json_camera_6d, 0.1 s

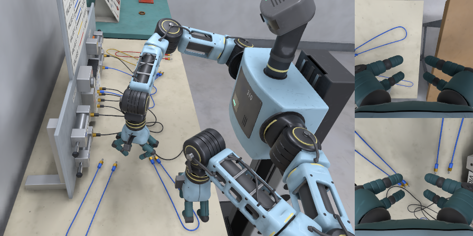R -138 120 958, -10 75 65, -98 -20 8, 36, tips 19 -26 110, 19 26 110, -19 26 111, -19 -26 110. L 33 229 744, -10 75 65, 12 66 -74, 35, tips 19 26 110, 19 -26 110, -19 -26 111, -19 26 110. Base. Camera 842, 11 -75 -65
{"right": {"position": [-0.138, 0.120, 0.958], "rotation": [-0.195, 0.630, -0.752, -0.976, -0.201, 0.085], "gripper": 0.036, "thumb": [0.019, -0.026, 0.110], "index": [0.019, 0.026, 0.110], "middle": [-0.019, 0.026, 0.111], "ring": [-0.019, -0.026, 0.110]}, "left": {"position": [0.033, 0.229, 0.744], "rotation": [0.988, 0.001, 0.158, 0.118, 0.657, -0.745], "gripper": 0.035, "thumb": [0.019, 0.026, 0.110], "index": [0.019, -0.026, 0.110], "middle": [-0.019, -0.026, 0.111], "ring": [-0.019, 0.026, 0.110]}, "base": [0.000, 0.000, 0.000]}

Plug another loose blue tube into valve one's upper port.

{"right": {"position": [-0.198, 0.135, 0.961], "rotation": [-0.195, 0.628, -0.753, -0.975, -0.206, 0.080], "gripper": 0.036, "thumb": [0.019, -0.027, 0.110], "index": [0.019, 0.026, 0.110], "middle": [-0.019, 0.027, 0.111], "ring": [-0.019, -0.027, 0.110]}, "left": {"position": [0.033, 0.229, 0.745], "rotation": [0.988, 0.000, 0.157, 0.118, 0.657, -0.745], "gripper": 0.035, "thumb": [0.019, 0.025, 0.110], "index": [0.019, -0.026, 0.110], "middle": [-0.019, -0.026, 0.111], "ring": [-0.019, 0.026, 0.110]}, "base": [0.000, 0.000, 0.000]}
